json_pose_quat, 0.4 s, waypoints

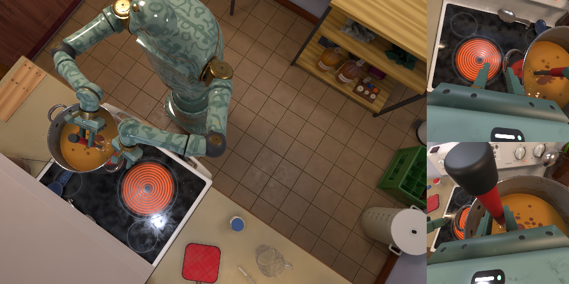R 586 -28 310, 77 20 -60, 25 -97 0, 25. L 560 142 299, 57 -3 -82, -4 -100 1, 36. Base. Camera 422 476 1338, -13 -9 -99, -59 81 1
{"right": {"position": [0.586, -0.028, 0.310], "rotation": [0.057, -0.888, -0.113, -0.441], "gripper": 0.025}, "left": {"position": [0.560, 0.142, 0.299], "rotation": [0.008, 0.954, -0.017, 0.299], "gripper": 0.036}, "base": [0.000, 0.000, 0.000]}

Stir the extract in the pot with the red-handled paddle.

{"right": {"position": [0.640, -0.085, 0.310], "rotation": [0.058, -0.886, -0.114, -0.445], "gripper": 0.000}, "left": {"position": [0.560, 0.141, 0.300], "rotation": [0.009, 0.954, -0.018, 0.299]}}
